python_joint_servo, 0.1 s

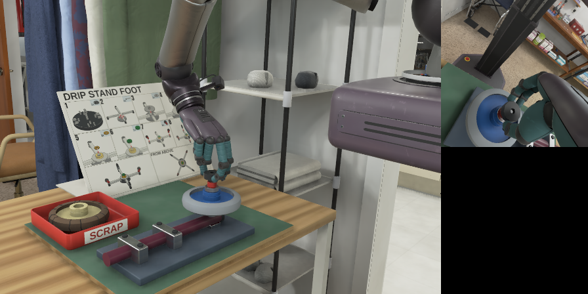R joints -34 74 -43 78 44 86 162, 475 60 148, 0 -1 -100, -100 4 0, 30, tips 14 24 124, 24 69 125, 5 69 126, -10 43 56, -22 42 51. Torso joints 886. Camera -183 664 447, 70 -66 -26, -68 -73 3
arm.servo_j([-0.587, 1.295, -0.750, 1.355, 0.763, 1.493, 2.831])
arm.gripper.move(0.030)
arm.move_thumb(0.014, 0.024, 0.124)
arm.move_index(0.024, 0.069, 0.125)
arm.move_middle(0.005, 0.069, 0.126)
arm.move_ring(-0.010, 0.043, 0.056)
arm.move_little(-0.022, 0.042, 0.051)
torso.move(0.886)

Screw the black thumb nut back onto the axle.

arm.servo_j([-0.703, 1.285, -0.753, 1.394, 0.556, 1.377, 2.532])
arm.gripper.move(0.038)
arm.move_thumb(0.014, 0.018, 0.124)
arm.move_index(0.024, 0.075, 0.125)
arm.move_middle(0.005, 0.074, 0.126)
arm.move_little(-0.021, 0.041, 0.052)
